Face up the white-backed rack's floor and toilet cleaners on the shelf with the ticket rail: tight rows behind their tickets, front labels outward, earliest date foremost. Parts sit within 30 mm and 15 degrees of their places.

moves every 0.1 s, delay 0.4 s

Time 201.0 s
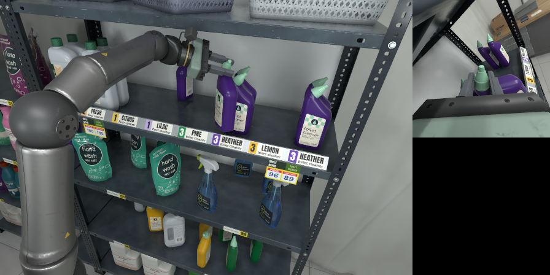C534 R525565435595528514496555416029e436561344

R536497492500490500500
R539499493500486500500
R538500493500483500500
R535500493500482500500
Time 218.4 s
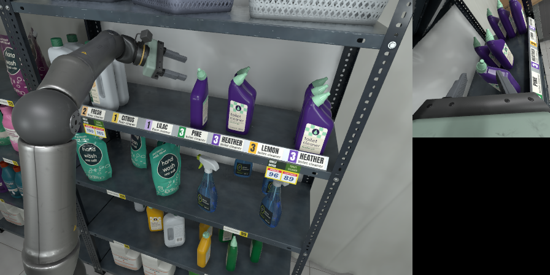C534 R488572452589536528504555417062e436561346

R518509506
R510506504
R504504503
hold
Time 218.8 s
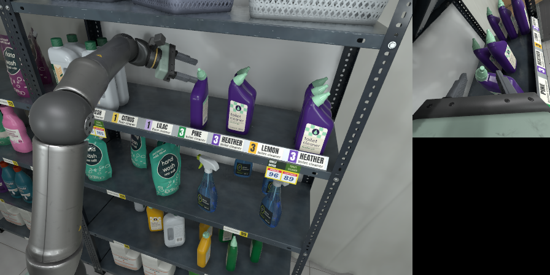C534 R498575455589536527503555417062e441563349

R500501500
R500500500500500500460
R500500500500500500460
R500500500500500500460
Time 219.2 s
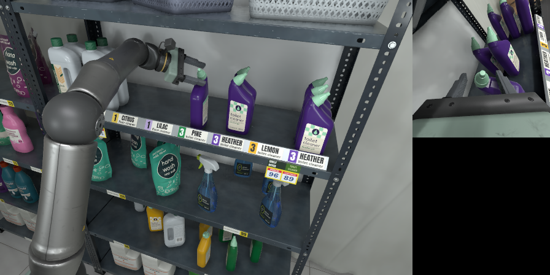C534 R503578457589536527503555417062e444564351

R500501500500500500471
R500500500
R500495500
R500491500
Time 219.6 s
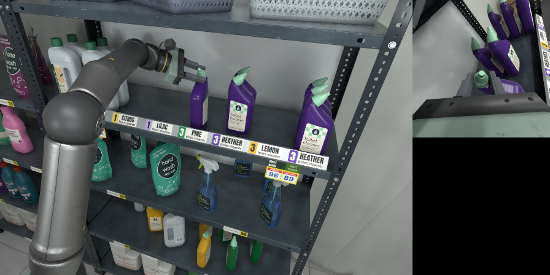C534 R503578457589536527503555417029e444564351

R499491500
R499495499
R499497500
hold
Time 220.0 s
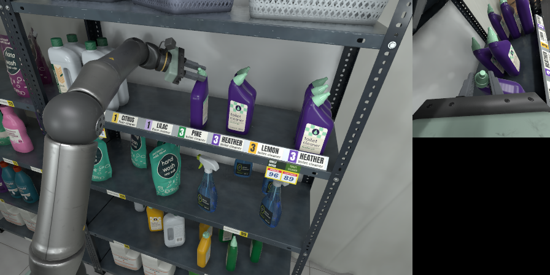C534 R503577457589536527503555417029e444564351

hold
R501497499500497500500
R502495499499494500500
R504492498499490499500
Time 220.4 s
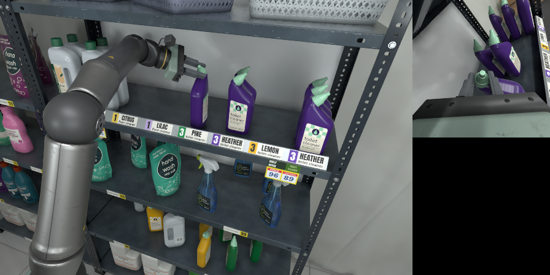C534 R503575457589536527503555417029e444564352

R505492499500487499500
R506490498500485500500
R507489499499483501500
R508489500499483501500
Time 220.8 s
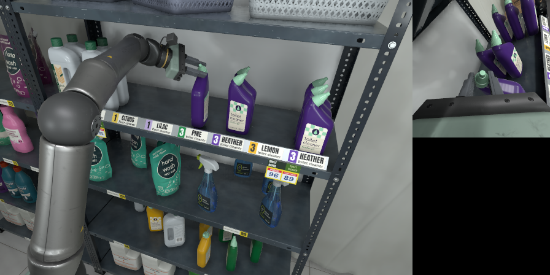C534 R504574457587536533509555417029e443564350

R507490500499483501500
R505491500499482501500
R505492499499482500500
R504493497499484500500
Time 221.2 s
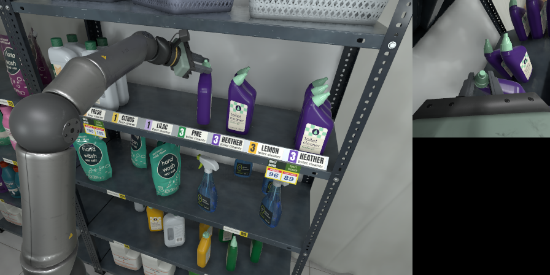C534 R507570457577537553528555421029e438561341

R503495496499485500500e504500491
R501496495500485500500e507500489
R501498492500485500500
R499498490500484500500
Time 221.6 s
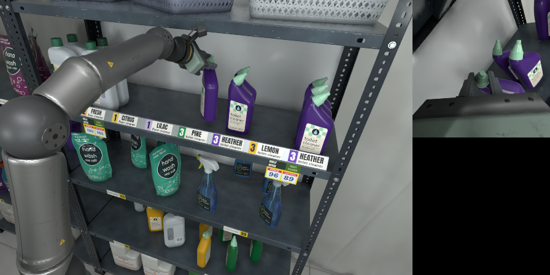C534 R510567457559539571547554431029e436560336

R499498488501483500500
R500498484501483499500
R500498481501482499500
R500498481501482499500
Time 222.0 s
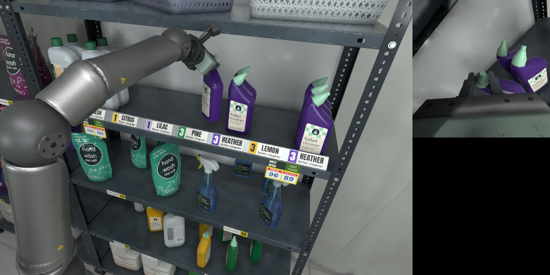C534 R510566455541539582562554443029e438560332

R504499481501482500500
R507501484501482500500
R510504486501482499500
R513508489501483499500
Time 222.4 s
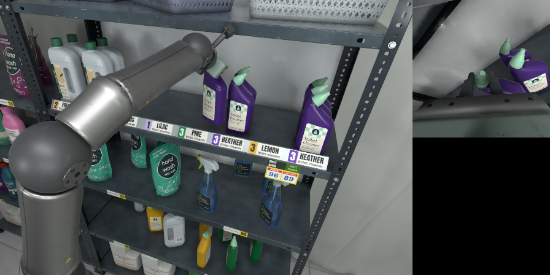C534 R510565447518537591575555462029e451562321

R515511491501484499500
R516513492501486499500
R516515492500489500500
R513516493500492501500
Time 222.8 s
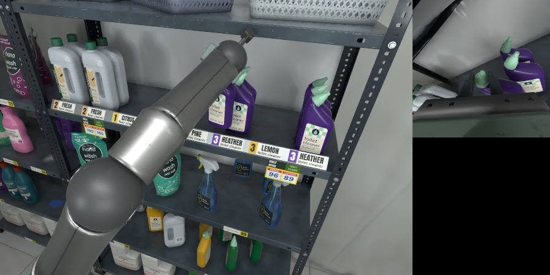C534 R514566441493536593582554485029e470571313

R510516495500494501500
R506511497
R502506499
R499503500
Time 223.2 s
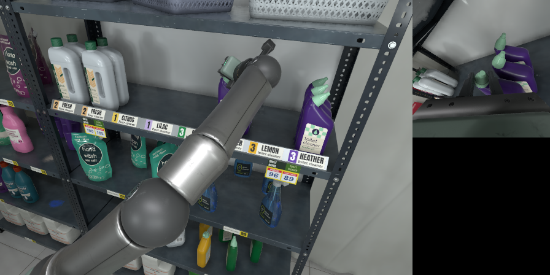C534 R522573437475536590584554502029e486582315

R500501500
hold
hold
R500499500
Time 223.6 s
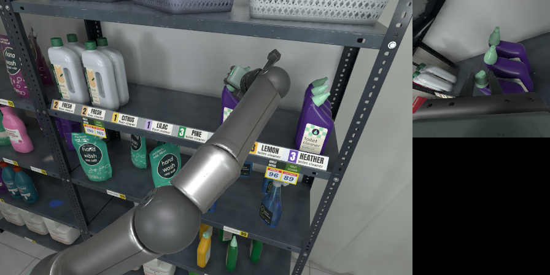C534 R524578436471535589583555505029e490586315

hold
hold
hold
hold
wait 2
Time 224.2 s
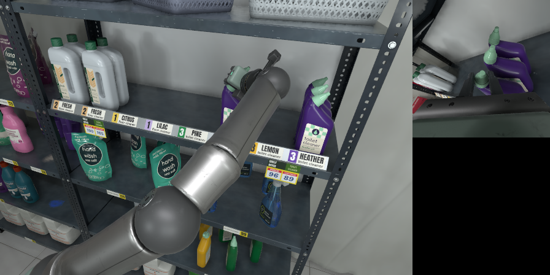C534 R524578436471535589583555505029e490586315

hold
R500500500500500500522
hold
hold
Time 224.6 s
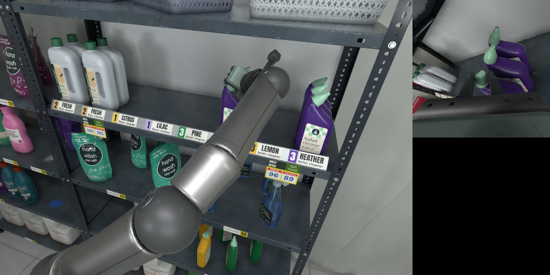C534 R524578436471535589583555505029e490586315

hold
hold
R501499501
R503497501
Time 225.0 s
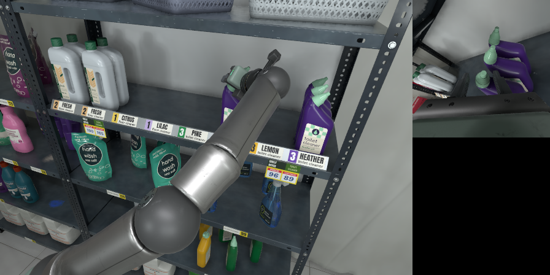C534 R524578436471535589583555505051e490586315

R504495494
R504493485
R505491480
R506492478500500499500
R506501475499500498500
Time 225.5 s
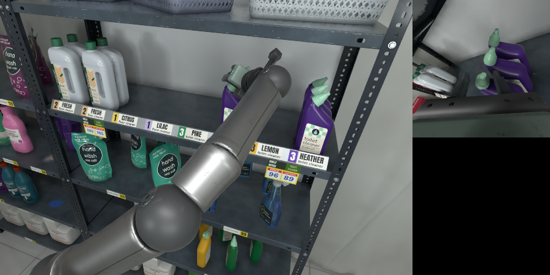C534 R525577436471536589583555505051e490586316

R506513471499501497511
R505528472499501495500
R503541474498501493500
R502547477498502492500
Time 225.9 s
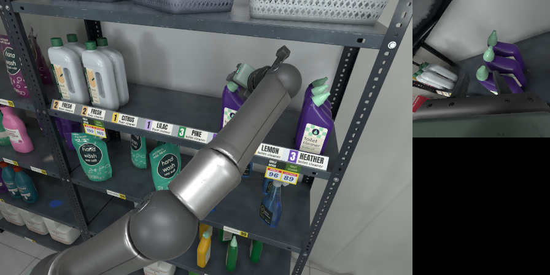C534 R527574427472536589584554504051e489586312

R502548479498502493500
R501549480497501493500
R501549481497502493500
R501548481497502493500e495512476
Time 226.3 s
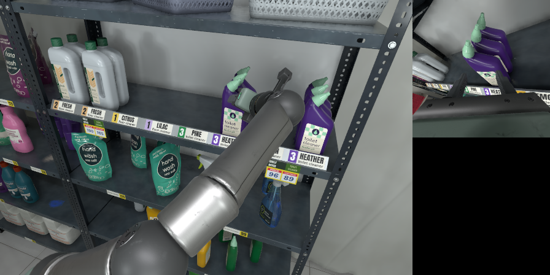C534 R530588415477540589588547502062e486587299

R502548482496501493500
R502549484496502494500
R501550484496502494500
R501551483496501493500
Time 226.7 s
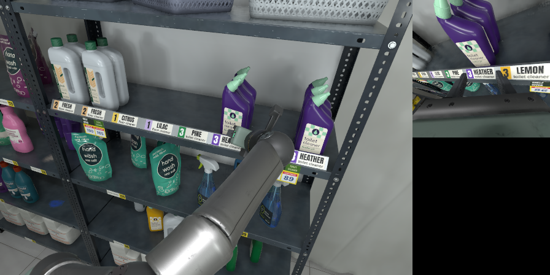C534 R531610407485545588593536497062e484591286

R502551483496501493500
R502550483495502494500
R501550483495502494500
R501550483495501494500
